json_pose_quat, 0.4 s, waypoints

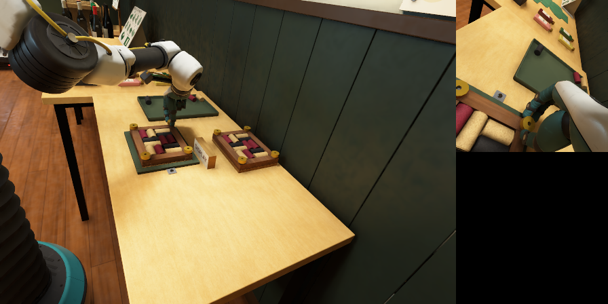R 441 -449 51, -1 -1 -100, 82 57 -1, 17, tips 15 28 124, 24 59 126, 6 60 125, -10 42 56, -22 42 51. Base. Camera -270 -739 430, 84 9 -53, 20 -97 15
{"arm": {"position": [0.441, -0.449, 0.051], "rotation": [0.002, -0.463, -0.886, 0.006], "gripper": 0.017, "thumb": [0.015, 0.028, 0.124], "index": [0.024, 0.059, 0.126], "middle": [0.006, 0.060, 0.125], "ring": [-0.010, 0.042, 0.056], "little": [-0.022, 0.042, 0.051]}, "base": [0.000, 0.000, 0.000]}

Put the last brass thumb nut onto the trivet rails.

{"arm": {"position": [0.441, -0.451, 0.050], "rotation": [-0.003, -0.729, -0.684, 0.003], "gripper": 0.002, "thumb": [0.016, 0.039, 0.122], "index": [0.023, 0.052, 0.123], "middle": [0.005, 0.056, 0.123], "ring": [-0.010, 0.041, 0.057]}}
